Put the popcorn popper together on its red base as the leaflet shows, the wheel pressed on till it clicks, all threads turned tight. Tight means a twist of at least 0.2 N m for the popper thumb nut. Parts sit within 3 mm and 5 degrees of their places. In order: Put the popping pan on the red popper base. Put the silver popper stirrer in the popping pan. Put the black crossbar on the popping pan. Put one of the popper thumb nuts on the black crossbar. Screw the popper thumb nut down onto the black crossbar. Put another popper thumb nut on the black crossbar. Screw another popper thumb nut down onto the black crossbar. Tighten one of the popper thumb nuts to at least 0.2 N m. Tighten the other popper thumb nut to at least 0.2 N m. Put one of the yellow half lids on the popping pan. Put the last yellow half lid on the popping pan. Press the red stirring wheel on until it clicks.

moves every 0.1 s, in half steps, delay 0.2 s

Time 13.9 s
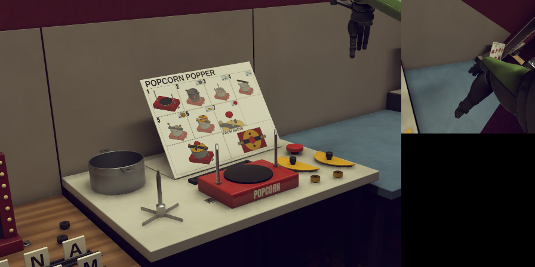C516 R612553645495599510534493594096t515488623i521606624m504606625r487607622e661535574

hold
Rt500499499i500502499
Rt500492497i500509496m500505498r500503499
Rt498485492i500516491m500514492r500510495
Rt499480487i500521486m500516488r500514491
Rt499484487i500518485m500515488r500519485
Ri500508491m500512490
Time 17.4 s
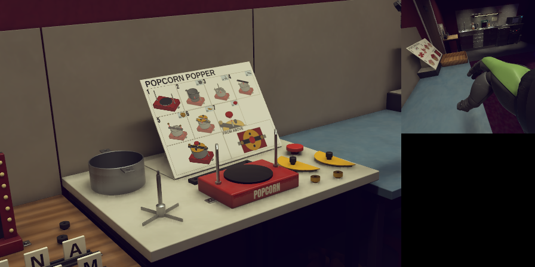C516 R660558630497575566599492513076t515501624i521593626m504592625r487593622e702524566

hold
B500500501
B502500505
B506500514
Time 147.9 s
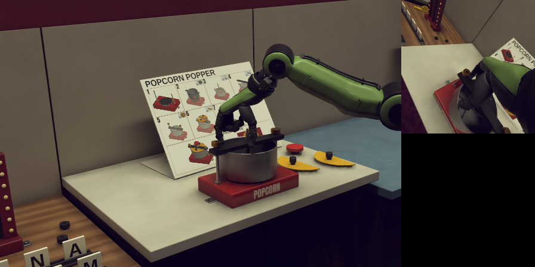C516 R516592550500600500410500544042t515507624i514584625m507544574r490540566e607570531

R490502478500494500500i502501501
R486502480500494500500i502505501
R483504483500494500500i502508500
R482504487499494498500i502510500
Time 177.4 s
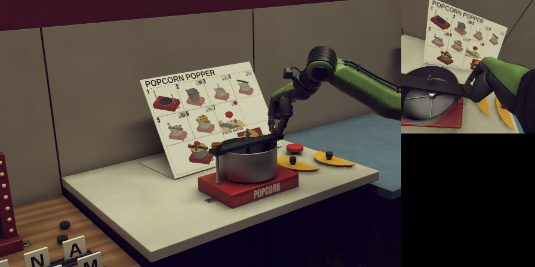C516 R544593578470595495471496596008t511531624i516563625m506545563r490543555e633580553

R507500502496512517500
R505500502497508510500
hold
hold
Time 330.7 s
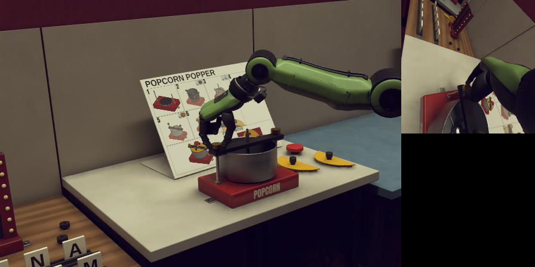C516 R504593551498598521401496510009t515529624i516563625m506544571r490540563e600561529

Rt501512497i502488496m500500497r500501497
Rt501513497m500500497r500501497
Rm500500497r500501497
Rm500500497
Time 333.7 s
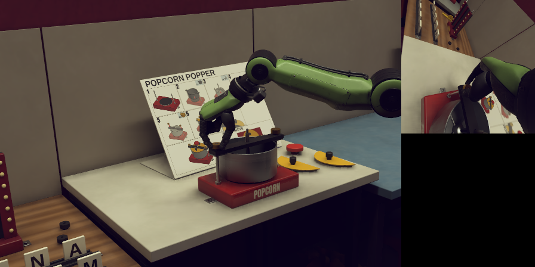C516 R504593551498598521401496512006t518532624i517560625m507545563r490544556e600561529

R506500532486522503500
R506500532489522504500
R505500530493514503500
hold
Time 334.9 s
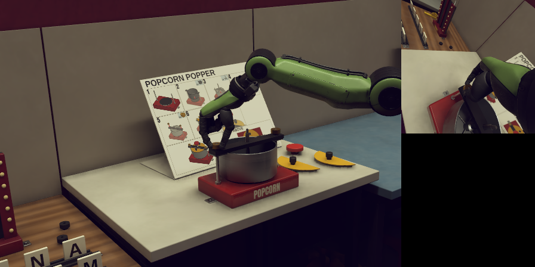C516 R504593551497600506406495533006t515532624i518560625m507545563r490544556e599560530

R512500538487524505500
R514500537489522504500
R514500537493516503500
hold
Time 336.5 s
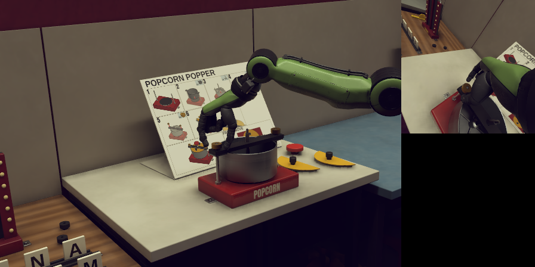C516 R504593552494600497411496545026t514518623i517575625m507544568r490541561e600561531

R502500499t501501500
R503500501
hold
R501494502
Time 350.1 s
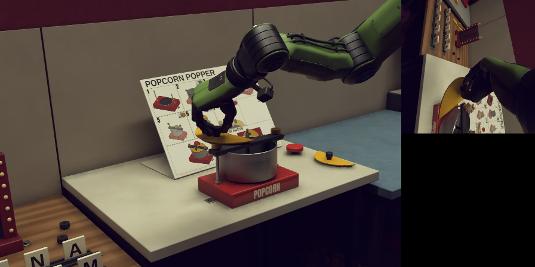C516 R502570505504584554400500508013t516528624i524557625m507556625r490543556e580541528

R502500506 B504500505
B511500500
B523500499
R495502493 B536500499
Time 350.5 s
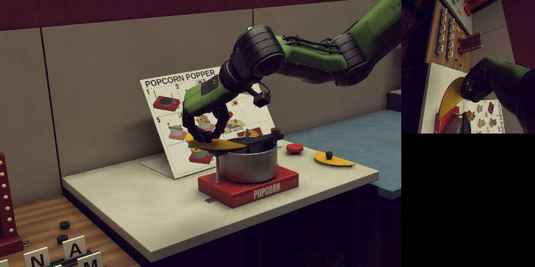C516 R498570498502584554400499504013t516528624i524557625m507556625r490543556e573541522

B547500499
B556500499
B562500499
Ri499496499m499493497 B566500499
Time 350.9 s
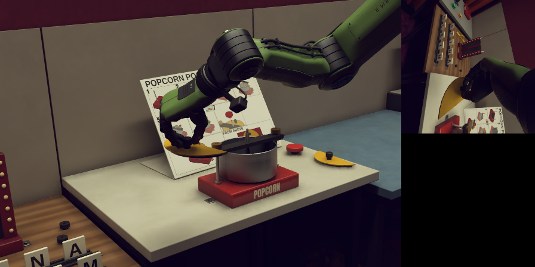C516 R483571486502584554400500504013t516528624i524557625m507556625r490543556e558541511

B567500500
B566500500
B562500500
B555500500
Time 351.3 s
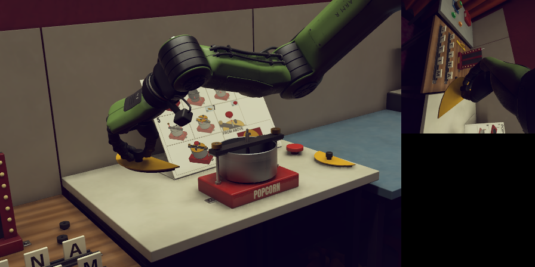C516 R463571472502584554400500504013t516529624i524558626m506556625r490543556e542541498

B546500500
B535500500
B523500500
B510500500
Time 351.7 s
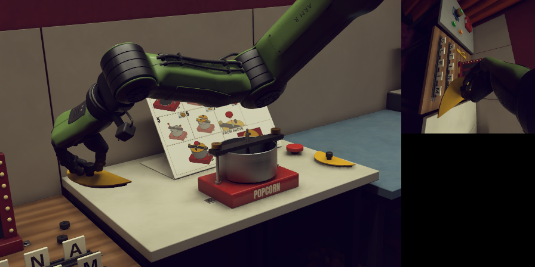C516 R445571458502584554400500504013t516529624i524558626m506556625r490543556e523541484

B503500495
B503500485
B507500472
R498500501 B511500459
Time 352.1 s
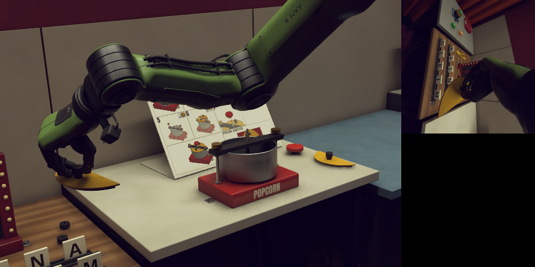C516 R443570458503584554400500505013t516529624i524558626m506556625r490543556e518541481

B514500447
R498500501500500500500 B517499437
R503500503 B518499430
B519499424
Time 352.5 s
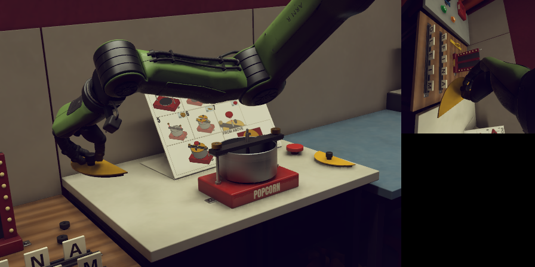C516 R445570475509584554402500518013t516529624i524558626m506556625r490543556e523541488

R502500499500500500500 B520499421
B521499418
B521498419
B520499422
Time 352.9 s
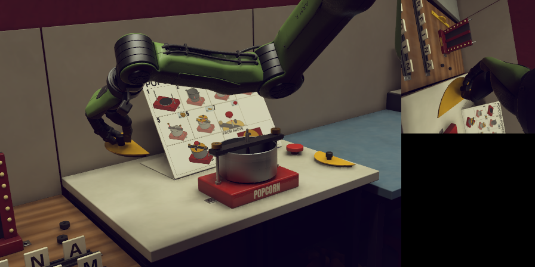C516 R457571507522584550409499541013t516529624i524558626m506556625r490543556e537541502

R501498502 B519499428
B517499435
B515499443
B512499455
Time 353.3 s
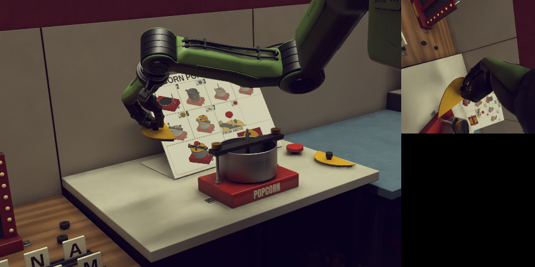C516 R471571530531584545418499558013t516529624i524558626m506556625r490543556e546541508

B508500468
R499498498 B505500481
hold
R499498496
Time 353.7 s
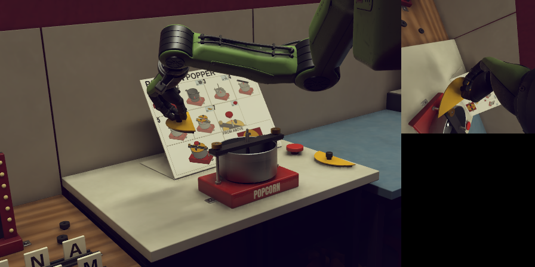C516 R483571543536584540426499568013t516529624i524558626m506556625r490543556e556541513

hold
Rt499512497
hold
hold
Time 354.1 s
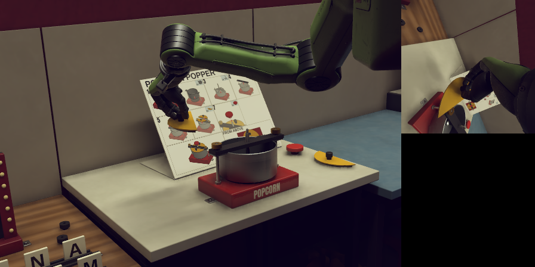C516 R483570543536584540426500568013t516529624i524558626m506556625r490543556e556541513

R504504511500508500500
R507508525498516501500
R512512538498526501500
R517512545497530499500
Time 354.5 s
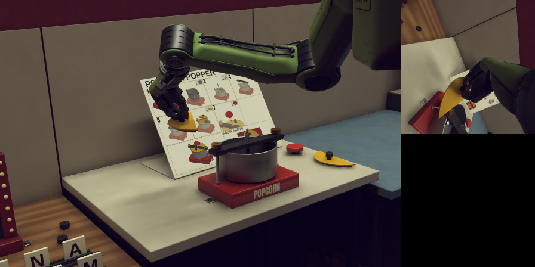C516 R483571545538584538430500571013t515529624i524558626m506556625r490543556e555541513

R522510547499534498500
R525508548500534500500
R526506546500536500500
R528506545500536500500
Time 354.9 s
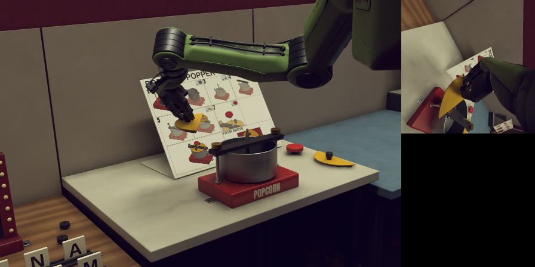C516 R487574554546585527449501586013t515529624i524558626m506556625r490543556e552539514

R529504543500536500500
R532504539502534499500
R533504537502534499500
R534504534502534499500
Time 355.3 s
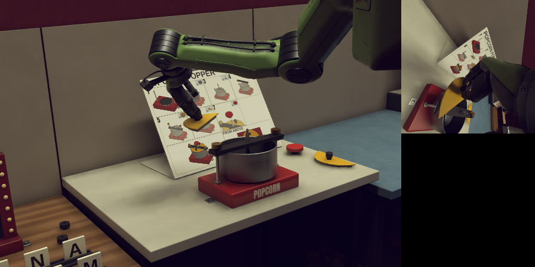C516 R493575562551585515470502595013t515529624i524558626m506556625r490543556e548537515

R535502532502536499500
R536502527502536499500
R538504526502534499500
R541506523502534499500
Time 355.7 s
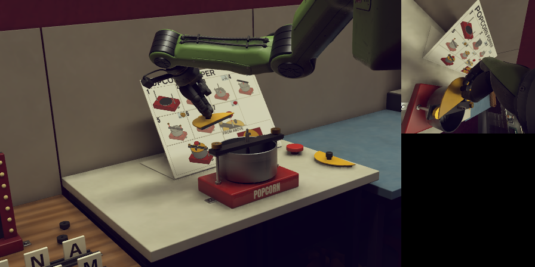C516 R501576569554584500498501600013t515529624i524558626m506556625r490543556e544534516

R544508520501536497500
R543510518501534497500
R542518514503530497500
R540526511503524497500
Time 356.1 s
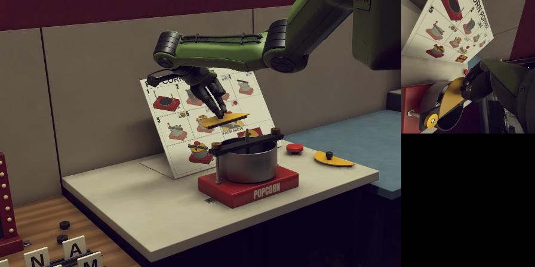C516 R509578574553584487524500597013t515529624i524558626m506556625r490543556e541531517

R529532504
R515530501502498499500
R504526499500492500500
R501520497500492500500
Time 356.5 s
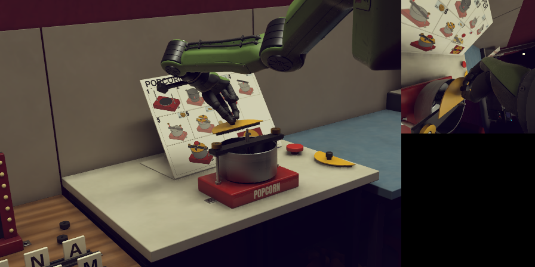C516 R515584575553583482534498594013t515529624i524558626m506556625r490543556e541531517

R499510498
hold
hold
hold
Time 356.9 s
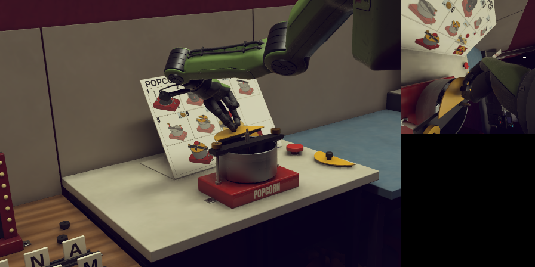C516 R515587575553583485530498595013t515529624i524558626m506556625r490543556e542533516

R503502501500496500500
R504506505502494499500
R507506506502494499500
R504504505500496500500
hold
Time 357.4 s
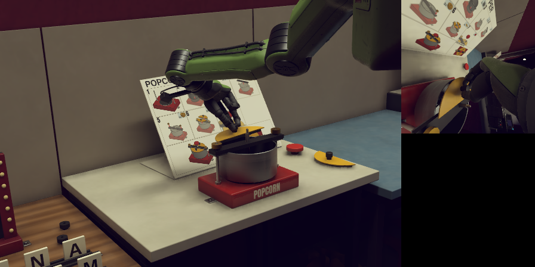C516 R516588576554583487527497596013t515529624i524558626m506556625r490543556e544533516

R500500500500498500500
hold
hold
hold
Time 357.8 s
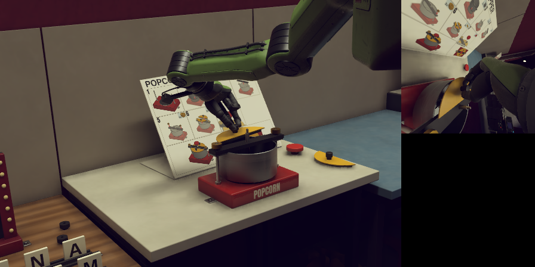C516 R516589576555583488525497597013t515529624i524558626m506556625r490543556e544534516

hold
R499500498
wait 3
R501502497
R502504499
R502508499
R502510499
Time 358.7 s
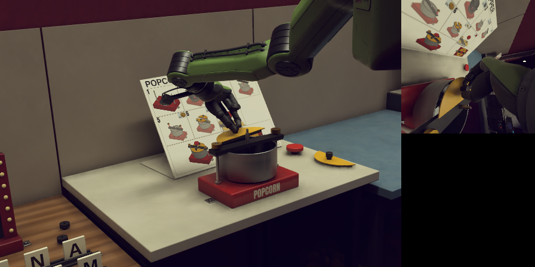C516 R516589576554583488525497597013t515529624i524558626m506556625r490543556e544534516

R501512497501502502500
R501510497
R500510496
R502510495
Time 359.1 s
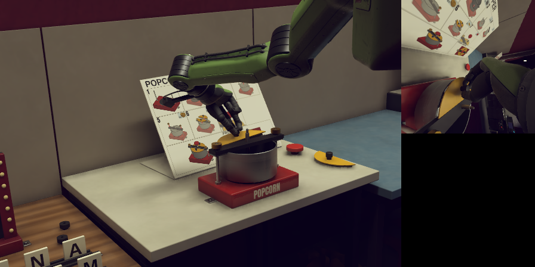C516 R517591576554583488526498597013t515529624i524558626m506556625r490543556e544534516

R502510495
hold
hold
hold
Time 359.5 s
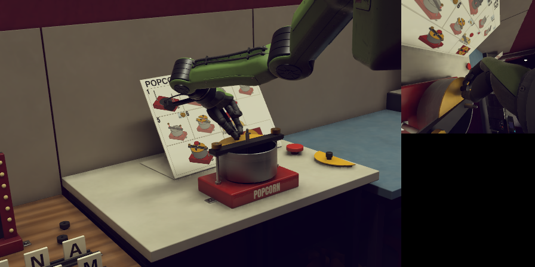C516 R517593575553584488526497597013t515529624i524558626m506556626r490543556e544535515

R500500500497498499500
R501500502497496499500
hold
hold
hold
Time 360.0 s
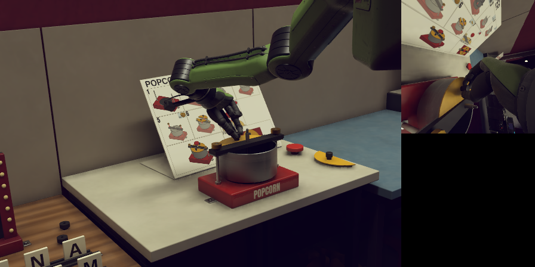C516 R517594576554583487525499597013t515529624i524558626m506556626r490543556e544535515

R502500499t499508498i499497499m500495498
Rt500502499i500499499m500498499
Rt500499500i500501500m500501500
Rt500498500i500502500m500502500
Rt500497500i500504500m500503500
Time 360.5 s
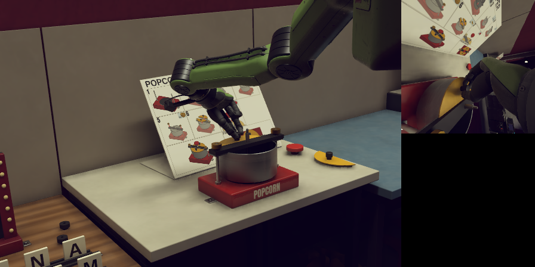C516 R517594576554583488524498597016t516527624i524559626m506557626r490543556e544535515

Rt500496500i500505500m500505500
Rt500491500i500512500m500514499r500498505
Rt500495500r500497506
Rt500498500r500498508
Rt500501500
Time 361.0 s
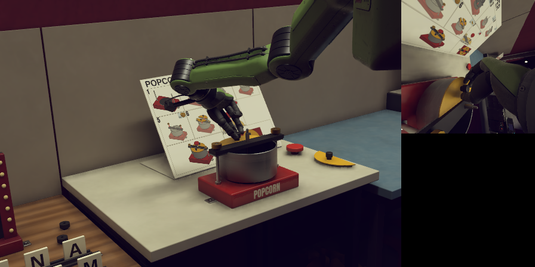C516 R517594576554583488524498597027t515523624i524565626m506564626r490542557e544535515

Rr500500504
hold
hold
R492490501500496500500t500497500i500503500m500503500
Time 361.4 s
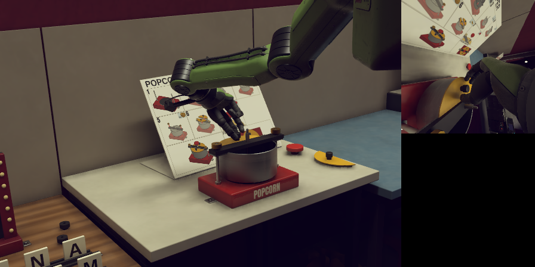C516 R517594576554583488524498597037t515521624i524572626m506572625r490540566e544535515

R485480501500494500500
R486468503
R493460505504498499500
R509450507509498495500
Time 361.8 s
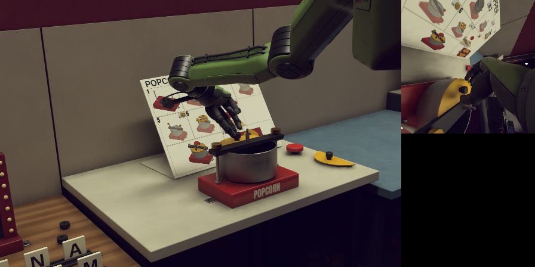C516 R515590576555583489522498598042t515518624i524575626m506575625r490540566e544534516

R527444509515496490500
R534444506519490487500
R535448497520484486500
R531456486520480484500
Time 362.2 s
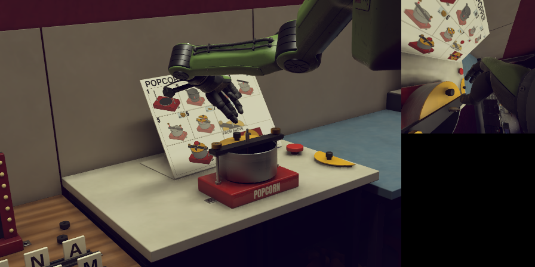C516 R518580578558581497519489598042t515518624i524575626m506575625r490540566e548532518

R526460479518476485500
R522464473513476484500
R519470470511476485500
R514476469508480486500
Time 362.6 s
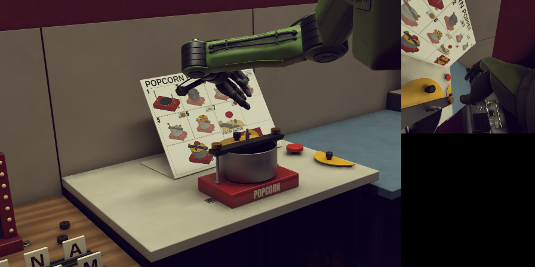C516 R525571576565573518501474597042t515518624i524575626m506575625r490540566e562528523

R510480475505486490500
R505490485502494495500
hold
hold
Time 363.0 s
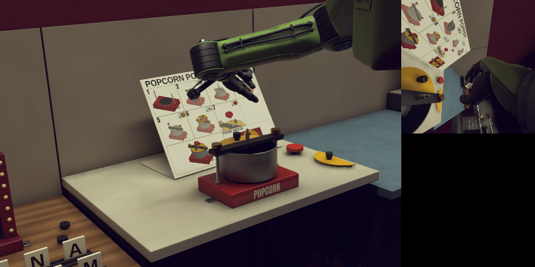C516 R527566571568566531486470594042t515518624i524575626m506575625r490540566e570523526

R500500500500500500500
hold
hold
hold
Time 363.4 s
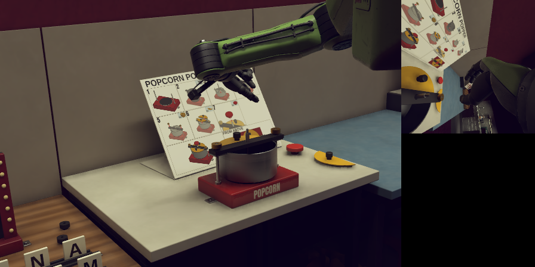C516 R528566571568566532486469594042t515518624i524575626m506575625r490540566e570523526

B501500505
B502500514
B503500526
R497498497 B505500538
R497498497 B506500548
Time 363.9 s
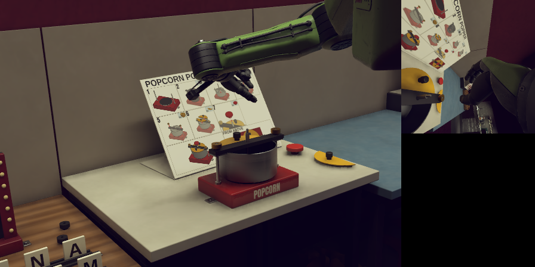C516 R525566570567566533485469594042t515518624i524575626m506575625r490540566e568523526

B507500556
B508500563
R499498498 B510501570
B510501576
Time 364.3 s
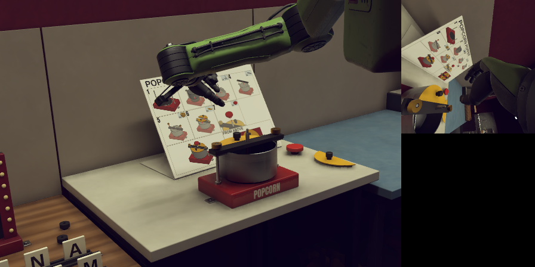C516 R501566561563566541473469591042t515518624i524575626m506575625r490540566e550523523

B510501580
B510501581
B511501582
B511501581
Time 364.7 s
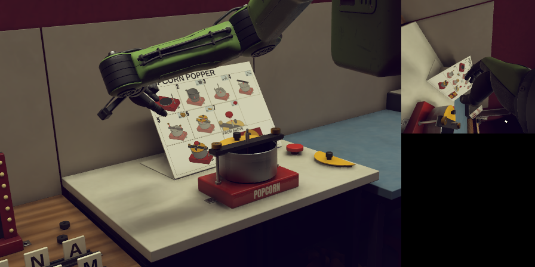C516 R466566540552566554453470583042t515518624i524575626m506575625r490540566e522523514

R499500498 B511501579
B510501576
B509501570
B508501564
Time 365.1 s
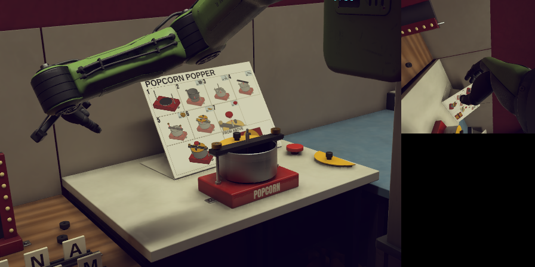C516 R433566510538566564435470570042t515518624i524575626m506575625r490540566e493523497

B507501555
R503500501 B506501547
B505500537
B503500527
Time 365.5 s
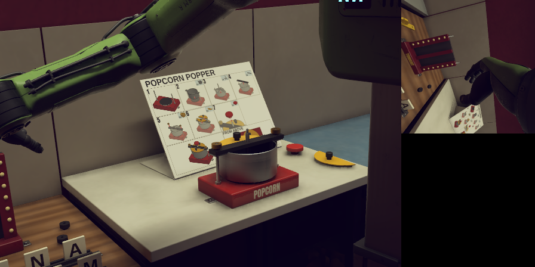C516 R413566480525566570423470556042t515518624i524575626m506575625r490540566e474523479

R501500502 B502500515
R501500504 B499500506
B492500501
B482500500
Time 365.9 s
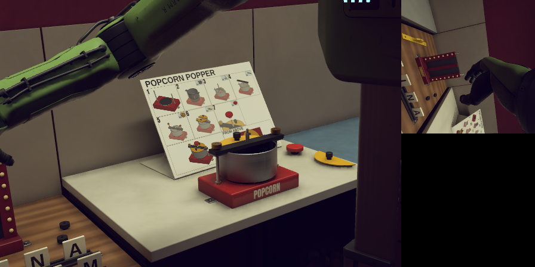C516 R406566466519566572419469550042t515518624i524575626m506575625r490540566e467523470

B471500501
B460500502
B451500502
B444500502
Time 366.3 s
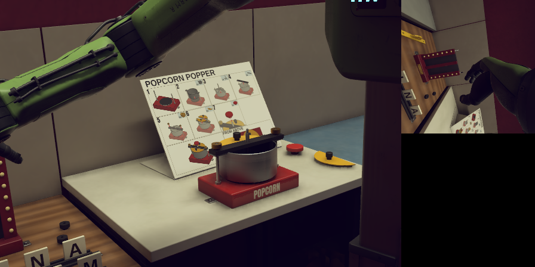C516 R411566472520566573419469550042t515518624i524575626m506575625r490540566e475523478

B438500501
B434500501
B431500501
B430500501
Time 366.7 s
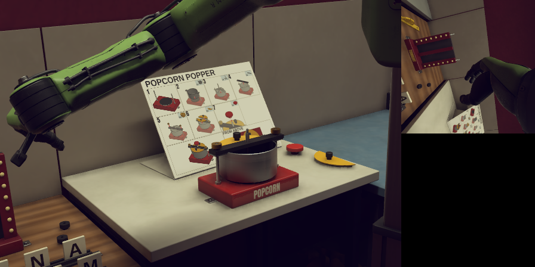C516 R428566490519566572419469550042t515518624i524575626m506575625r490540566e492523497

B430500500
B433500500
B437500500
B443500500
